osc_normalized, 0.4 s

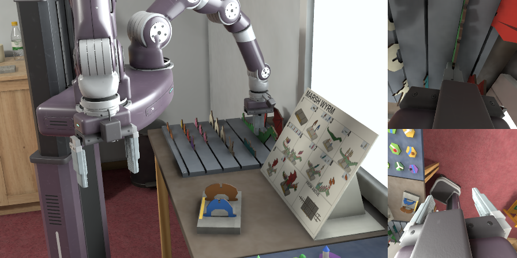R 166 -438 288, 0 0 -100, -71 -71 0, 94. L 343 504 24, -1 0 -100, 91 42 -1, 4. Base. Camera 553 -1306 719, -23 91 -35, 97 23 -4

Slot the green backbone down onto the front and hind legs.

[0.001, 0.002, 0.001, 0.000, 0.000, 0.000, -1.00, -0.012, -0.144, 0.382, 0.001, 0.000, -0.014, 1.00, 0.000, 0.000, 0.000]
